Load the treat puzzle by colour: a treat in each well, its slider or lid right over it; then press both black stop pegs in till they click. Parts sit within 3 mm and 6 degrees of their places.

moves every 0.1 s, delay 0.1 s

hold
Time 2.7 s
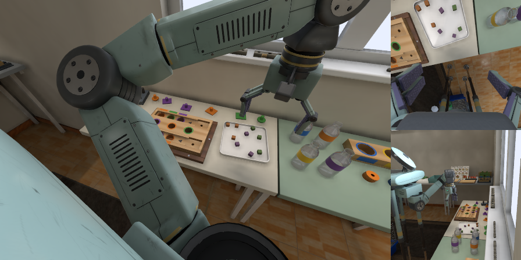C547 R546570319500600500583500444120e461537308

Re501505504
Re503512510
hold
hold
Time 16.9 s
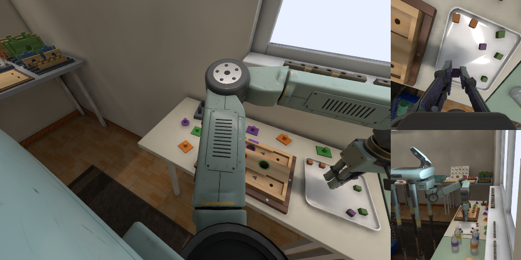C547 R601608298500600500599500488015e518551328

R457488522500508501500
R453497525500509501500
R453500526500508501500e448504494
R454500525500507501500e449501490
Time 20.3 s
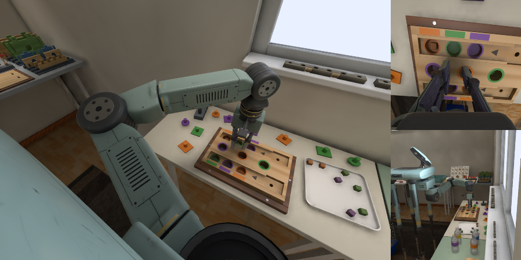C547 R543612334500600500590500457024e455561314

R555500481500492500500
R554500481500493499500
R553500481500493499500
R553500481500493499500
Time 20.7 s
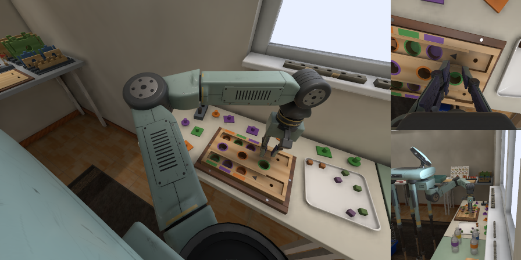C547 R566612325499600501594501467024e476556325

R554500481500493499500
R555500481500493499500
R554500481500493499500
R553500482500493499500
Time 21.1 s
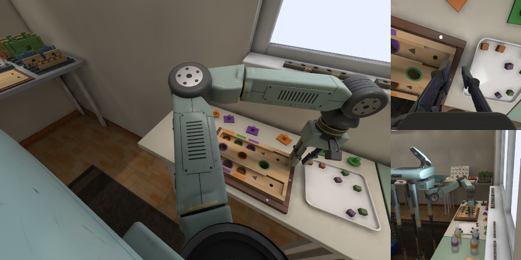C547 R589613316499600500597501477024e500553329

R553500482500493499500
R551504482500493499500
R548509483500493499500
R531516490
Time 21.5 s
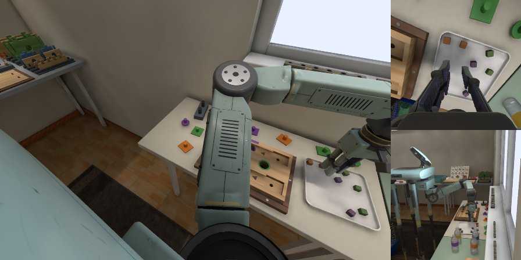C547 R612613307499600500599501488024e524552328

R515520496
R503514500
hold
hold
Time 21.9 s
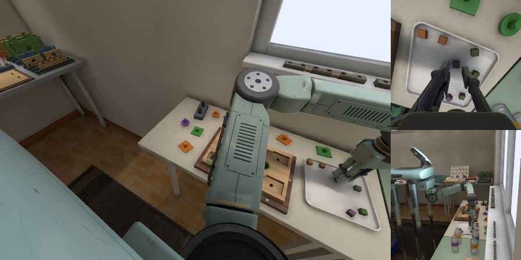C547 R621620304500600500600500491024e533556326

R500500500500500500500
R500501500
R500507500
R500512500500501500500e501501500
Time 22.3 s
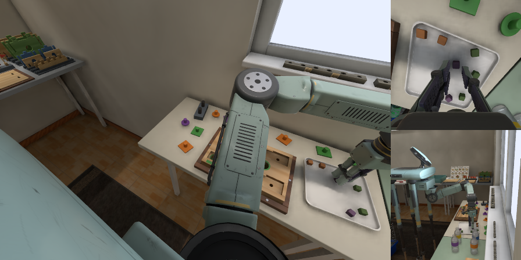C547 R621620304500600500600500491024e533556326

R500510500e501502500
R500505500500501500489e500503501
R500503500e500503501
hold
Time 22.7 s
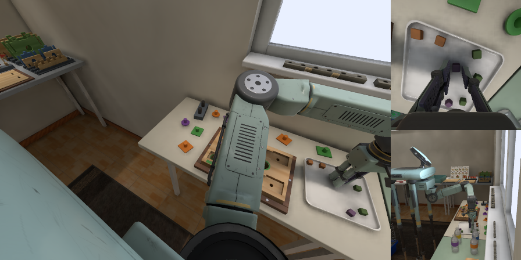C547 R621624304500600500599500490023e534557327

hold
hold
hold
R500494500500500500497
R500486500
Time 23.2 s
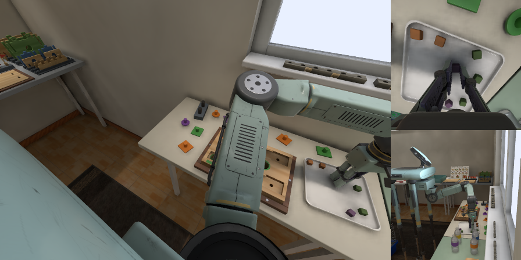C547 R621624304500600500599500490015e534557327

R498476501
R493468501
R481465503500501500500
R468468504500503500500
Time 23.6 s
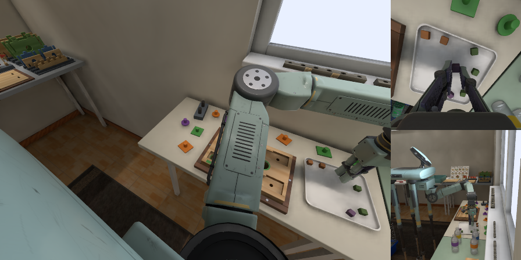C547 R620615305500600500599500490015e532553326

R457478506500506500500
R450490507500509501500
R447498507499510501500
R445501508499509501500
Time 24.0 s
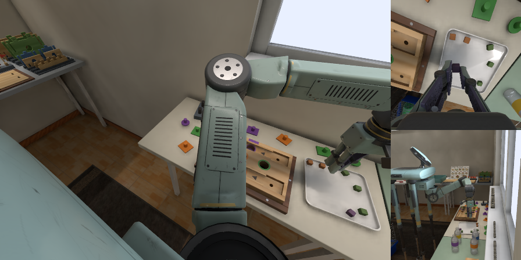C547 R603605307500600501598500482015e515548328

R444501508500508501500
R444501508500508501500
R445501507500509501500
R445501507499509501500e444509486
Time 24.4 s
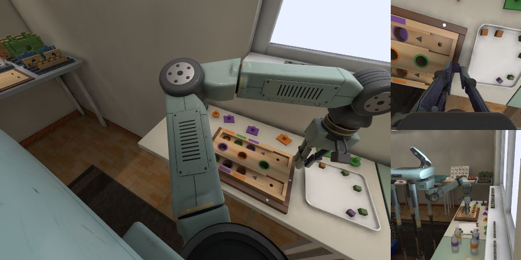C547 R579605311500600501595500470015e490551327

R446500507499508501500
R446500507500508501500
R447501508500508501500
R446502508499508501500e450508468
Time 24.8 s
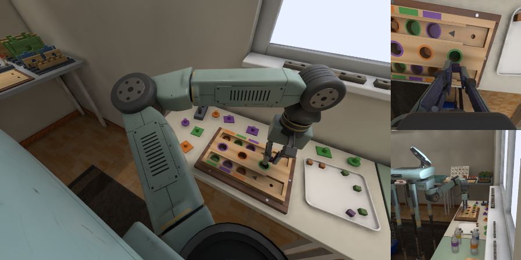C547 R556605315500600501591500458015e466556320

R446504507499509501500e450502461
R452507506500509501500e457508464
R464518505
R479528503500502501500
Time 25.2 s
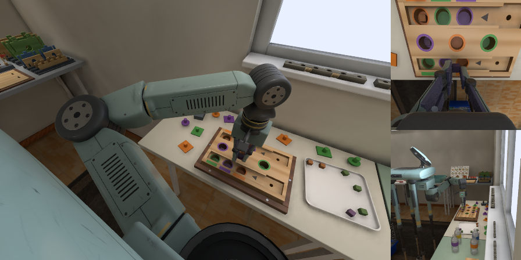C547 R533606318500600500584500446015e445560306

R490527502
R497518501
R500509500
hold
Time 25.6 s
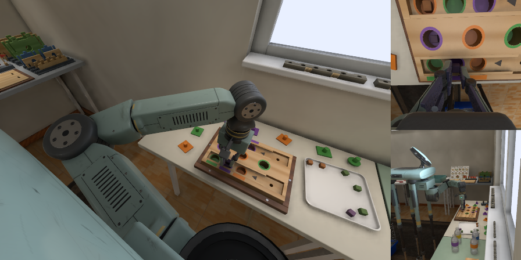C547 R527616319500600500583500445015e440567302

hold
hold
R500500500500500500509
hold
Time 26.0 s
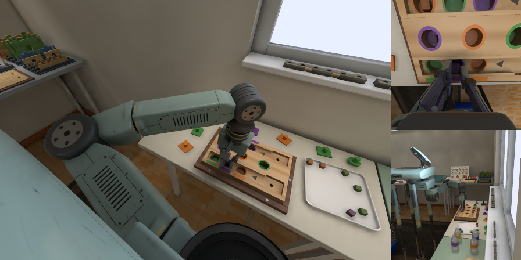C547 R528617319499600500583501445015e440567302

hold
hold
hold
hold
R502492500
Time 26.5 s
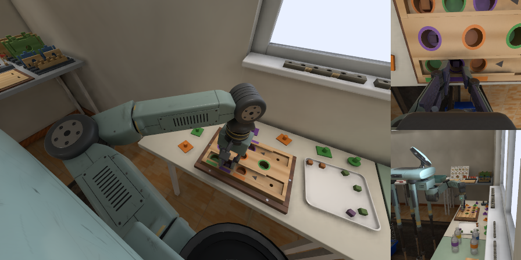C547 R528617319499600500583501445024e440567302

R506485498
R522487491500503500500
R538494484500506500500
R548499480500507500500
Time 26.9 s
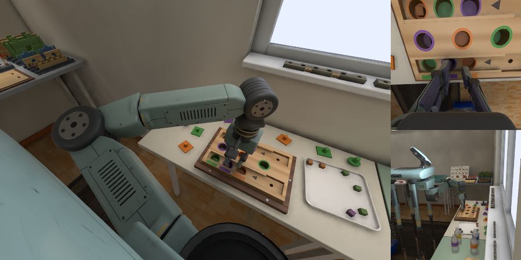C547 R534613316499600500582501442024e444564305

R551500479500507500500
R550500479500507499500
R551500479499507499500
R551500479499507499500e557487523
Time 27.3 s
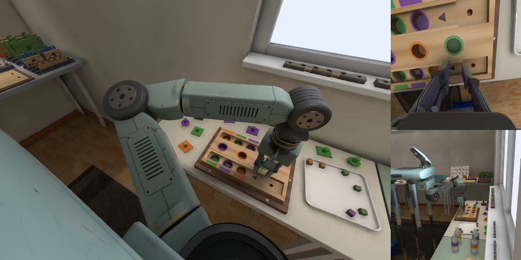C547 R556612307499600501575501434024e464559320

R551500479500507499500
R551500479500507499500
R552500479500507499500
R551500479500508499500
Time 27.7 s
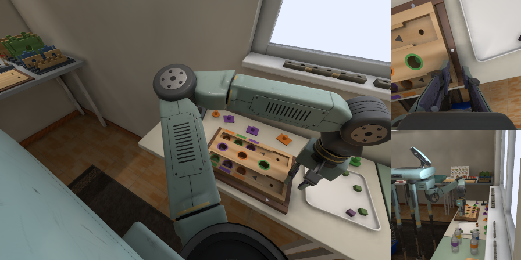C547 R577612297499600500568501427024e490554328

R551500479500508499500
R551500480500507499500
R551501480500507499500
R548505481500507499500
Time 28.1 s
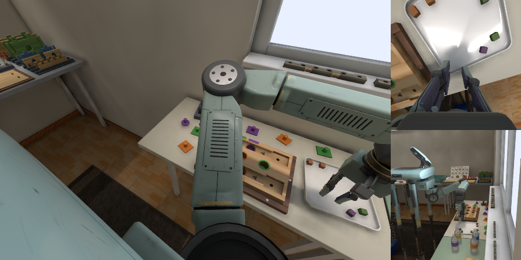C547 R599612288499600500559500419024e516552329

R543510482500507499500
R529516488
R513520496
R503514500
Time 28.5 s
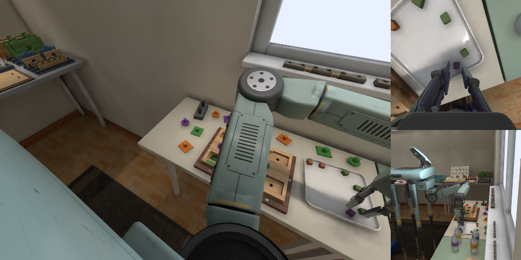C547 R615618281499600500553501415024e536555325

hold
hold
hold
R500506501
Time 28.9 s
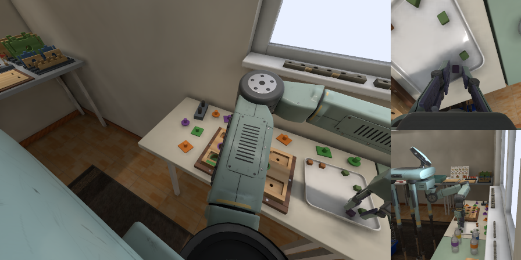C547 R615620281500600500553500415024e536556326

R501512501
R501511500
R500506500500499500489
R499503500
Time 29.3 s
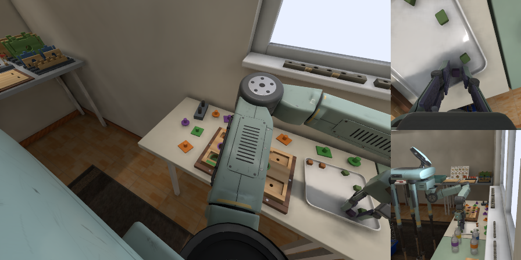C547 R615624281500600500553500415024e537558326

hold
hold
hold
hold
R500494500500500500497
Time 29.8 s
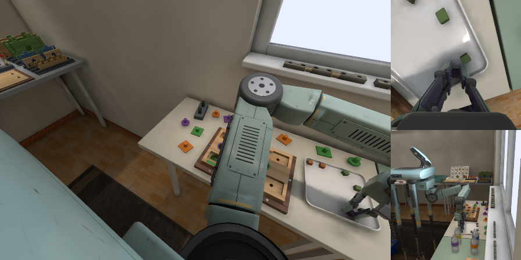C547 R615624281500600500554500416015e537558326

R500485500
R498474502
R495465505
R486463513500499500500
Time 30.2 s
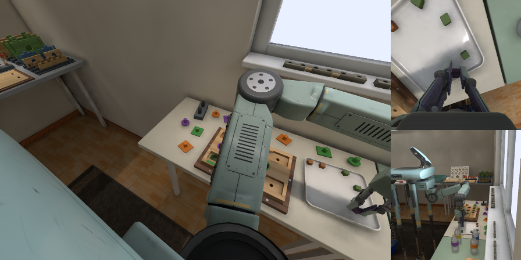C547 R615616282500600500554500416015e536556326

R476465522500497501500
R467478530500493501500
R463491535500489500500e452494505
R461498537500489500500
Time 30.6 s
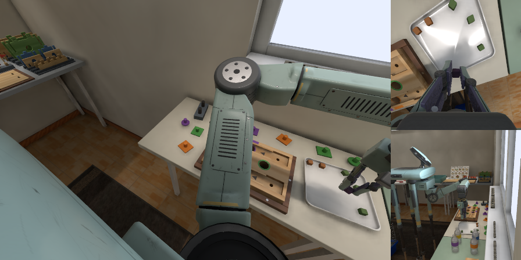C547 R604604292500600500560500420015e523550327

R458499538500490501500
R458500538500490501500
R459500537500490500500
R459500538500491500500
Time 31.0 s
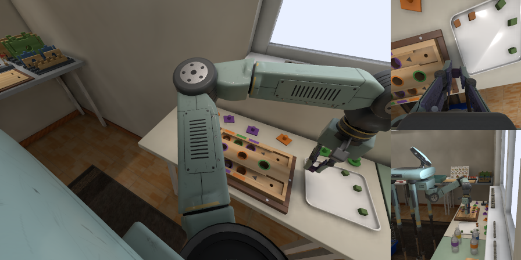C547 R588604307500600500570500429015e501551328

R460501537500491501500
R460501537500491501500
R460501537500491501500
R460504536501490501500e465503487
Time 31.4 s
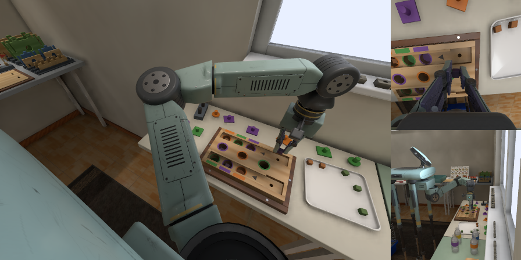C547 R568604326500600500581500441015e481554326

R465509532501490501500
R475521524501493500500
R485531514
R493528506
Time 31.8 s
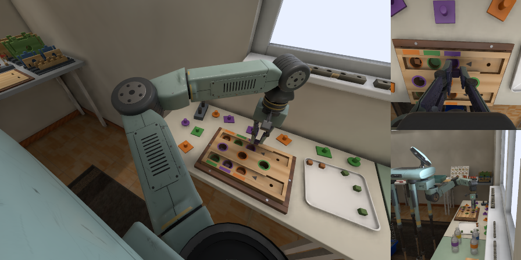C547 R556611338500600500587500451015e468558321

R498518502
R500509500
hold
hold
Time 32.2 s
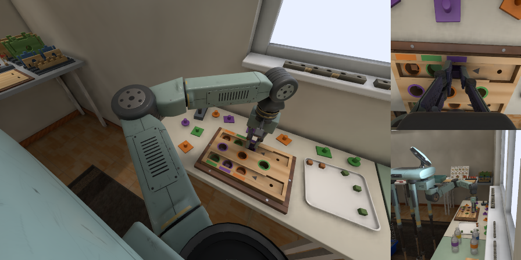C547 R554618339500600501587500451015e466562321

hold
hold
R500500500500500500509
hold
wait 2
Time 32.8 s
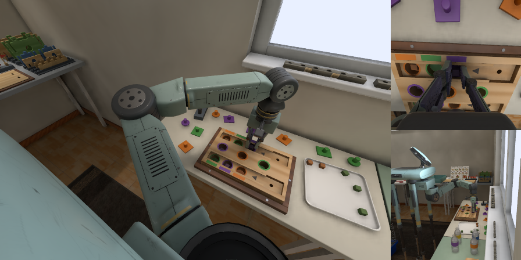C547 R554617339500600501587500451020e466562322

hold
hold
R501493499
R504486497
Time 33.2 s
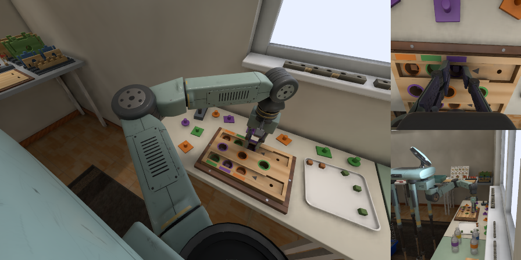C547 R554617339500600501587500451024e466562321

R517487487499499500500
R531493476499498501500
R538498470500497501500
R540499468500497500500
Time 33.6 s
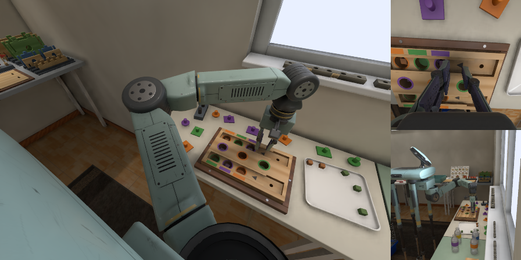C547 R564613332499600500588501453024e472559324

R541500468500497499500
R540500468500497499500
R540500468500497500500
R541500468500497500500
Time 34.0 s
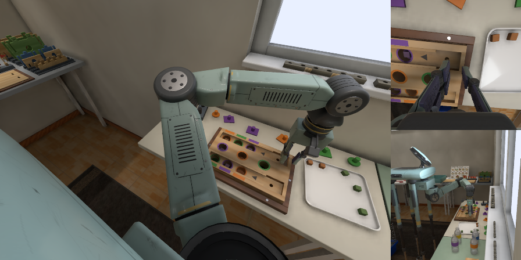C547 R581613317499600501590501457024e489555328

R541500468499498499500
R540500468499498499500
R541500468500497499500
R541500468500497499500
